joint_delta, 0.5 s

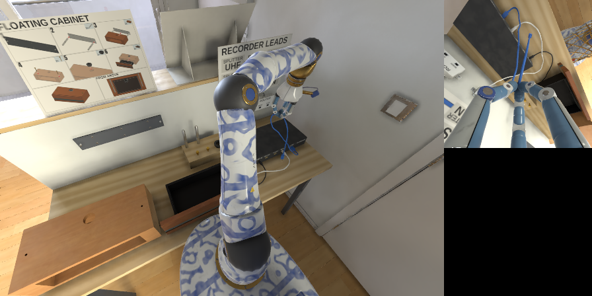R joints 18 39 -68 77 -136 -85 -11, 363 -422 1121, 14 -2 -99, -30 95 -6, 1, tips 0 -10 147, 6 6 148, -4 5 147. Torso joints 545. Base. Camera 5 107 1567, 55 -37 -75, -55 -83 0

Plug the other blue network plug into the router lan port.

R500500500500500500500506t500515492i481487486m516488488 B500500500
